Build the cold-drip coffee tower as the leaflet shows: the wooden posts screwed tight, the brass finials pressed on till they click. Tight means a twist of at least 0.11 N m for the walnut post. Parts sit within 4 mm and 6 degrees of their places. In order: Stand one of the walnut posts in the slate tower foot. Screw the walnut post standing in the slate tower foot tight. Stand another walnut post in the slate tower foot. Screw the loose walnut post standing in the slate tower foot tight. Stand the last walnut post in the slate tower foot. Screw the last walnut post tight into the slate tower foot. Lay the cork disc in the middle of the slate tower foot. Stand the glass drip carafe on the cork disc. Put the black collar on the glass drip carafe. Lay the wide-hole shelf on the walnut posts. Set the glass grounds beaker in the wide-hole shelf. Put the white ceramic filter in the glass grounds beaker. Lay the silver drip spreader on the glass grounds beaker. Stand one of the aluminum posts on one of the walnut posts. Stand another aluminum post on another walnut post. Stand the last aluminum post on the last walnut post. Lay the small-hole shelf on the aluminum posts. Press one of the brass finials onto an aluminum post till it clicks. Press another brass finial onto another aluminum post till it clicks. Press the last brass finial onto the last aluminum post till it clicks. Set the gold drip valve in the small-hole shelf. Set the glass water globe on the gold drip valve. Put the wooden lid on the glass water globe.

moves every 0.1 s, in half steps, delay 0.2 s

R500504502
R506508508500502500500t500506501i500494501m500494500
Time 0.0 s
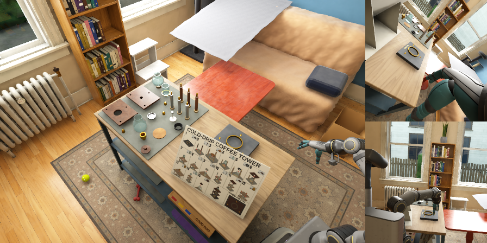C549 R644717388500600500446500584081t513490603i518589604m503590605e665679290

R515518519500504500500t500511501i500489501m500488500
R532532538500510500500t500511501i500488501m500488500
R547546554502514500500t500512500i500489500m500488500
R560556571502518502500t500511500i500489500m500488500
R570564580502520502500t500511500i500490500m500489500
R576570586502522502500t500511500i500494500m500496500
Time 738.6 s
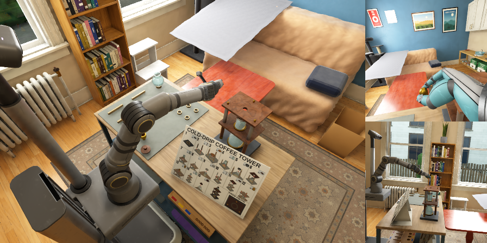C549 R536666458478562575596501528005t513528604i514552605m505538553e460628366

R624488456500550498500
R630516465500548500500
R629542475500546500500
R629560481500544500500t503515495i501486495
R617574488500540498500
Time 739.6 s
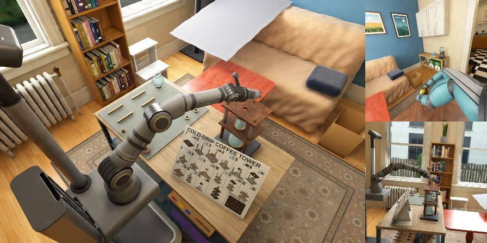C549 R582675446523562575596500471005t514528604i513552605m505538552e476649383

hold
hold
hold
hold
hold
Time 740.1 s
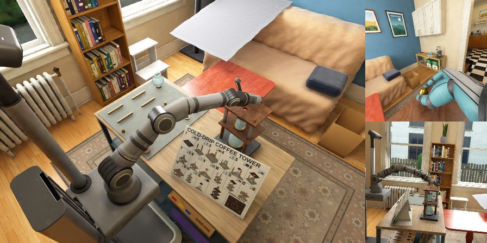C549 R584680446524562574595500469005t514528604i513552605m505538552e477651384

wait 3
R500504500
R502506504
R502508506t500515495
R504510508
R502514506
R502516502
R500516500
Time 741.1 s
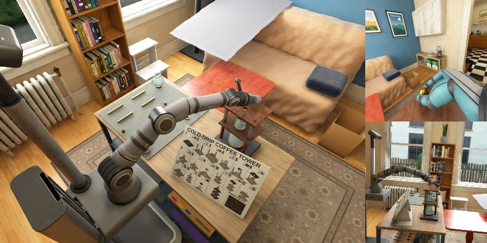C549 R585681447524563574595500469004t513528604i513552605m505538552e478652384

R500516498
R500516498
R500520500
R502520500
R500518500t501506498i501495498
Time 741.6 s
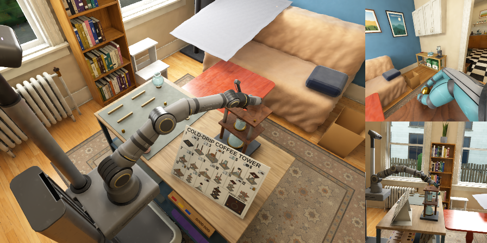C549 R585684447524562574595500469000t514536602i514544602m505538552e478653384

Rt499494503i498507503m500499510
R502504500500500500500t499497502i499505503
Rt499500502i499504503m500499508
R502504500t500503500i499502502
Rt500504500i499500501
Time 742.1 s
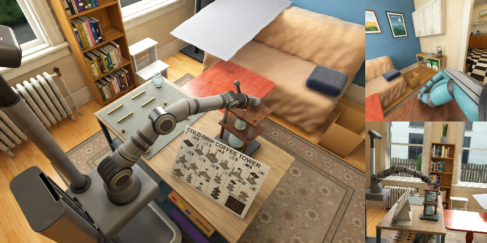C549 R585684447525562574595499469000t513532604i514545604m505537562e478653384

Rt500504500i500499501
Ri500498501
hold
R500498500t500507498i500497499m500500499
R500484500i501496499m500500498
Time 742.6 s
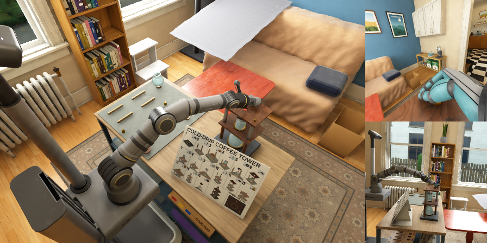C549 R585683447525562574595499469000t512534605i514544606m505536562e478653384

R500468500t501506498
R498452498t501506498m500500498
R494440496t501505499i500496499m500500498
R490432493t501505499m500500499
R488434493t501504499i500497499
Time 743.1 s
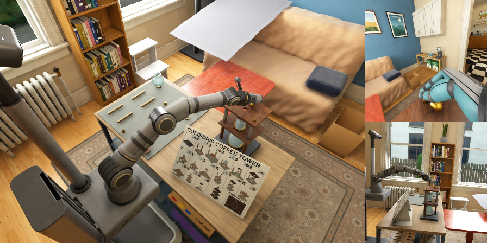C549 R585677447525562574595500469000t512535605i514544606m505536559e477652384

R490446491t501503498i501498499m500500501
R492464494
Rm500500501
R498494498
Rm500500501
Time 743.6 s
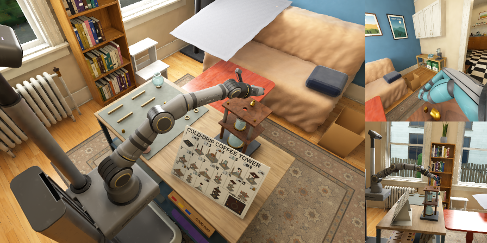C549 R583667446525562574595500469000t512533605i515542605m505536560e476649383

Rt500505499
hold
hold
Rt500504499i499501500
Rt500503499i499502500m500500501
Ri500502500
hold
Ri500501500
Ri500501500
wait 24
R498510496500506500500
R498520492500512500500t500499499i499506501
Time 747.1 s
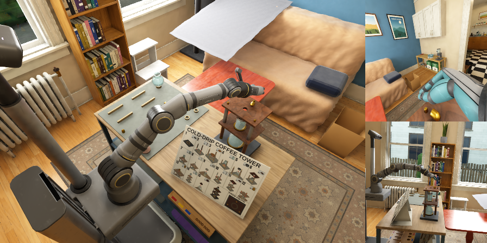C549 R583666446525562574595500469000t512533605i515542605m505536562e476649383

R497528488500518500500t500488500i498516502
R495532488502520500500t500481499i498522501m500500501
R495532486502522500500t501482500i499521500
R493534486502522500500
R495534484502524500500
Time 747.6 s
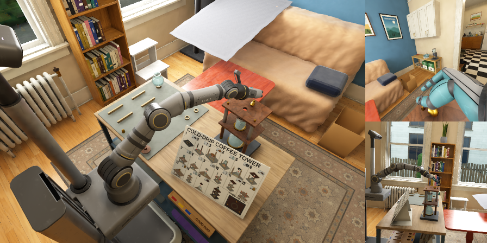C549 R583671444532562572591500459018t512518605i513560607m505536562e472647386

R495534484500524500500i500502499
R495534486500522500500
R495532488500520500500t500501500
R496528492t500501500i500499500
R498528494500508500500
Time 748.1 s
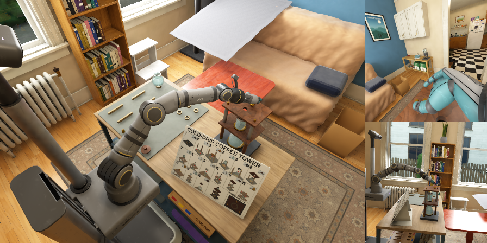C549 R582677441543561567584500446026t513513605i513566605m505536563e467648392

R500526496500504500500
R500528498
R500526498
R500526500
R500524498
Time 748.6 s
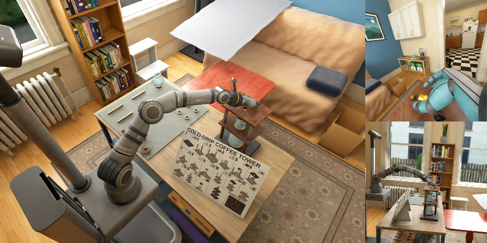C549 R582682440545561565582500442024t513514605i513565606m505536563e466650394

R500524498
hold
R500510500
hold
hold
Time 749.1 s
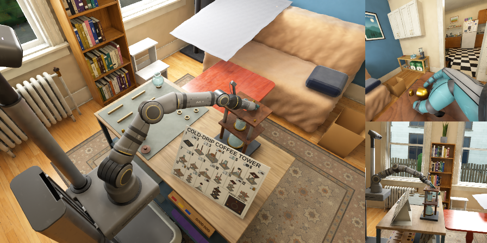C549 R582686440545561565582500442024t513514605i513565606m505536563e466651395

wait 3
R500500500t499505500i499495500
hold
Ri500494500
R500500498t500505500i500494500
Rt500505500i500494500
Ri500494500
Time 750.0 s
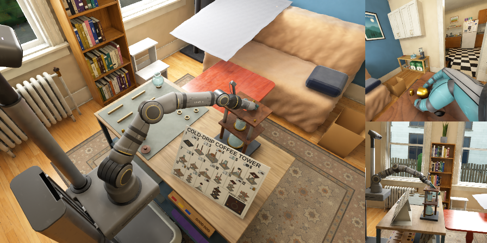C549 R581685440545561565582500442016t513519605i513559606m505536563e465651395

Rt500505500i500493500
Rt500505500i501493500
Rt500505500
Rt500504499i501494498
Rt501510497i502488496m500500498
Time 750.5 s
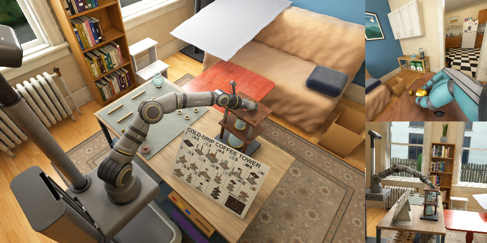C549 R581685440545561565582500442008t513524605i513552606m505536563e465651395

R502500500t502516494i503483493m500500497
R502492500t502517494
R500482498t501518494i502482493m500500497
R498472496m500500497
R494466494
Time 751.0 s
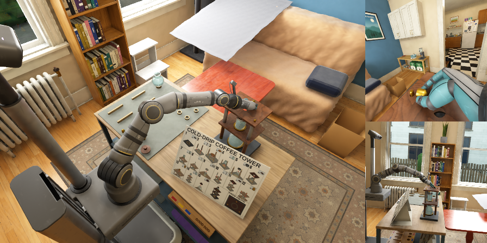C549 R582684440545561565582500442006t513525604i514550606m505536559e466651394

R486462491t502517494m500500497
R481458487
R473454483
R473454481t502517495m500500498
R475462485
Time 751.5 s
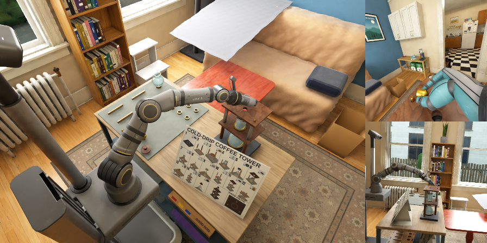C549 R579676439546561565582500442006t512525604i513550606m505537556e463646393

R481472487
R488484491m500501498
hold
hold
hold
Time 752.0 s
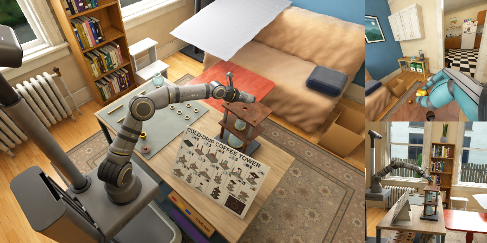C549 R575670436546561565582500442007t512525604i513550606m505538553e459641391

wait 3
R482506499496498504500
R458510500490496507500
R424518502479492513500
R398526503471490517500
R380536506465488520500
R371546507461488522500
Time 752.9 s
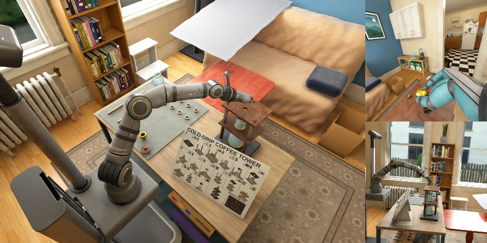C549 R568672436541567562583500444007t512525604i513550606m505538553e452637390

R369554509459488524500
R369562511459488524500
R373568514459486524500
R375574516457486524500
R379580518457486522500
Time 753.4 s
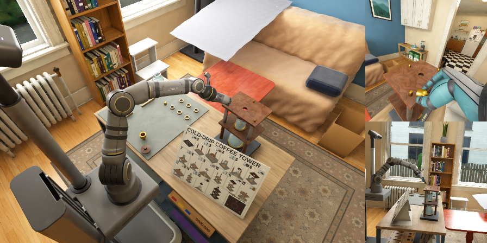C549 R542682438526586545588499452007t512525604i513550606m505538553e437633389

R381584518455486522500t503518494
R385588520455486522500
R387592520455486520500
R389594520455486520500
R391598520455486518500
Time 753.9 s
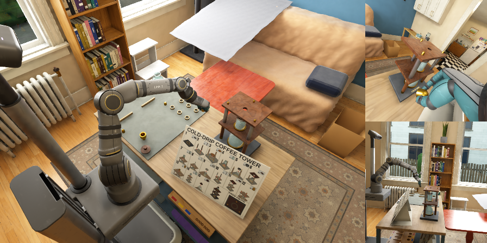C549 R518698441509598519592499461007t513525604i513550606m505538553e429635392

R393602521455486518500
R397604521455486518500
R399608521455488516500
R401610521455486516500
R403614519453486514500
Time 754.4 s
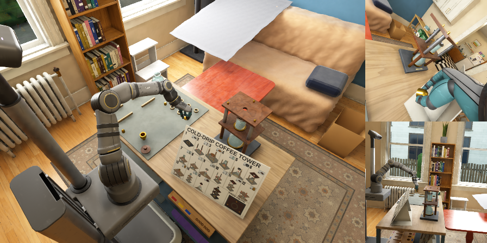C549 R496717444497599489596499470007t514525604i513550606m505538553e423644400

R405616519453486514500
R407618519453486514500
R409618519455486512500
R421612516461488512500
R437604511472492509500
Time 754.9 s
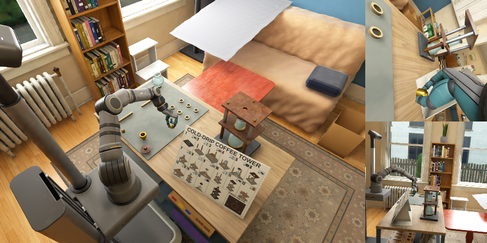C549 R476739447491590457598500480007t514525604i513550606m505538553e421663410

R462584506482496507500
R482562503492498504500
R494538500t501517494
hold
hold
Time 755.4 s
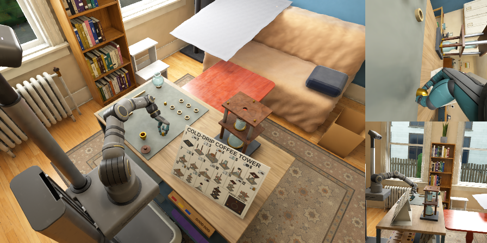C549 R466756449490581442599501484007t514525604i513550606m505538553e422678413

hold
R502502500
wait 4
R502504500
R502508500
R502512500
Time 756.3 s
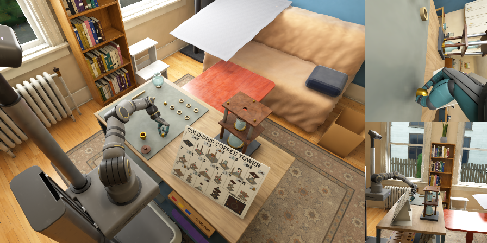C549 R466758449490581442599501485007t514525604i513550606m505538553e422679413

R500514500
R500514500
R500514500
R502512498
R502510498
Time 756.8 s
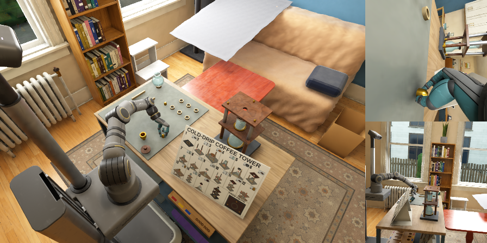C549 R466760449490581442599501484007t514525604i513550606m505538553e423681414

Rt500517495
hold
R502502500
hold
hold
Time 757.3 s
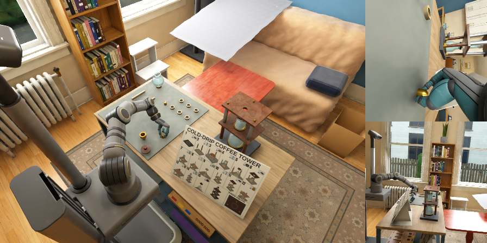C549 R466760449490581442599501484007t513525605i513550606m505538553e423681414

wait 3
Rt501511497i502489496
Rt500502500i500498500
Rt500499500i500501500
Rt500499500i500501500
R500502498t500498499i500502499
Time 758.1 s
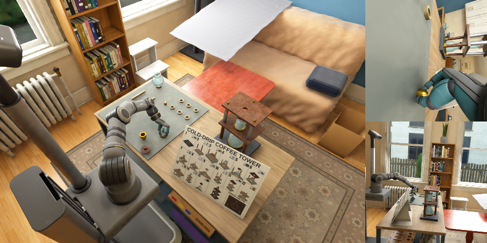C549 R466760449490581442599501484008t512524605i513551606m505538553e423681414

Rt500498500i500502500
Rt500493499i499509499m500499502
Rt500489500i500513500m500500504
Rt500492500m500499507
Rm500499506
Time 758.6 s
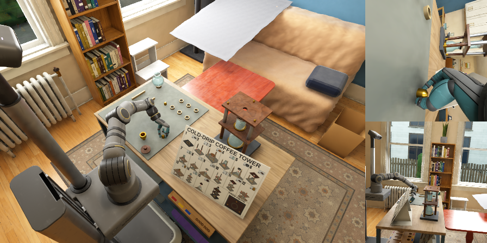C549 R466760449490581442599501484016t512519604i513557605m505537554e423681414

Ri500502500m500500505
R502502500m500500503
hold
Rm500500501
hold
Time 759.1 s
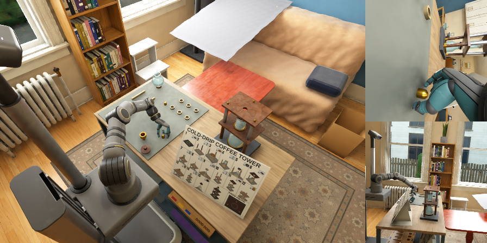C549 R466760449490581442599501484026t512512605i513566606m505537562e423681414

hold
R502500498
R502498498
R502492504
R503478514
R505460524502500500500
R509444528510502499500
R509440526520502497500t500501500
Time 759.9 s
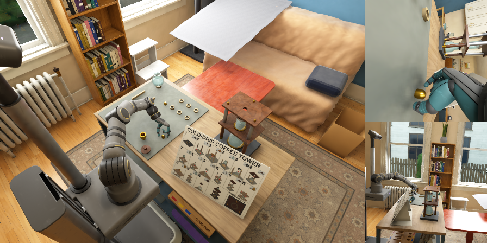C549 R466757450490581442599501484026t512512605i513566606m505537562e424680414

R509448510532504494500
R506464494540504492500
R503482478547504490500
R500496468549504490500
R498506466549504488500
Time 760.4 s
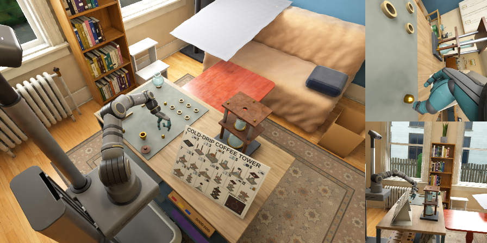C549 R467748453492592461598501483026t512513605i513566606m505537562e419666410

R494512468549504490500
R493514476545506490500
R493512484538504492500
R495510490528504493500
R496506494518502495500
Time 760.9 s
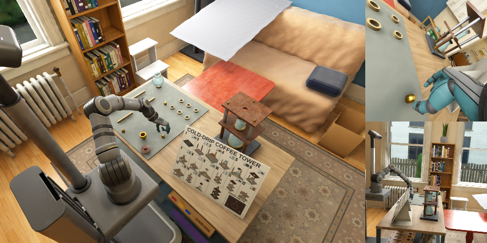C549 R466750449498600492598501480026t512513605i513566606m505537562e409655403

hold
hold
hold
hold
hold
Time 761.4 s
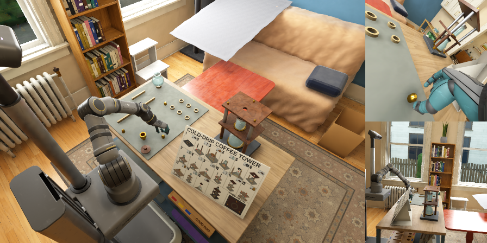C549 R466751448500600500598500479026t512513605i513566606m505537562e406655401

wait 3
Rt500496501i501505501m500500507
Rt500488501i502514501m499508525
Rt500481499i504519499m498531539
Rt501481498i504518498m498550535
Rm499546519
Rm500525503
Rm500510499
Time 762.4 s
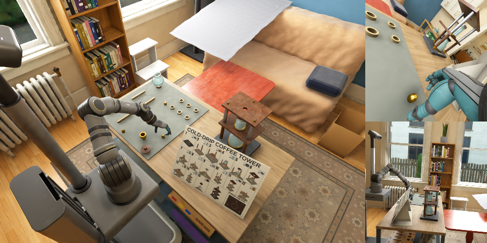C549 R466751448500600500598500479079t513492604i517588605m503579606e406655401

hold
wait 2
Rt500504501i500492501m500495500
Rt500509501i500486501m500490500
Rt500513501i500485501m500488500
Rt499513500i500488500m500488500
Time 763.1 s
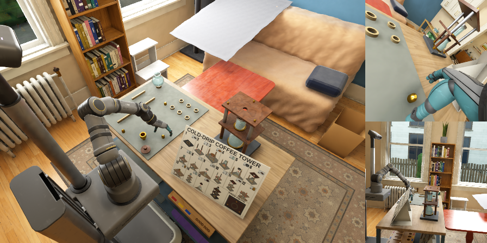C549 R466751448500600500598500479081t513492604i517584605m503587605e406655401

Rt499511500i500489500m500488500
Rt500511500i500495500m500489500
Rt500506500i500496500m500495500
Rt500504500m500496500
Rt500505500i500495500
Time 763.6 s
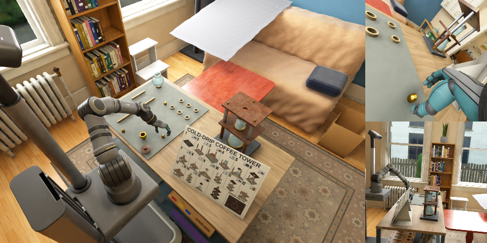C549 R466751448500600500598500479046t513510605i517567605m503568605e406655401

Rt500499500i500499500m500499500
R502508500t500504500i500497500m500498500
R502520500t500499500i501501500m500499500
R502534500
R502544500t500499500i500502500
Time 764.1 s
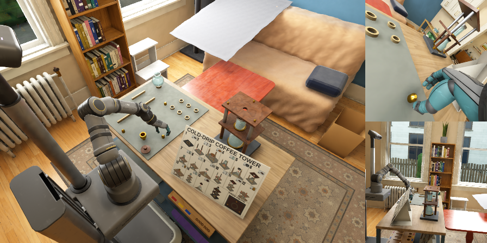C549 R466751448500600500598500479038t513514605i517564605m503565605e406655401

R500546500i500501500
R500540500
R502530498
R502520498
hold
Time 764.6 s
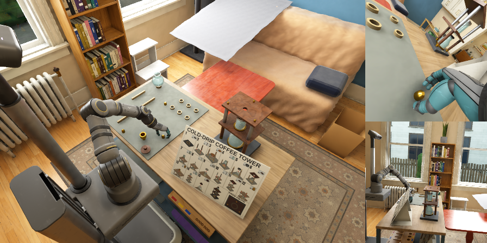C549 R466759448500600499598500479040t513513605i518565605m503565605e406660404

hold
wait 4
Rt500505500i500495500m500495500
hold
Rt500505500i500495500m500495500
Rt500505500i500495500m500495500
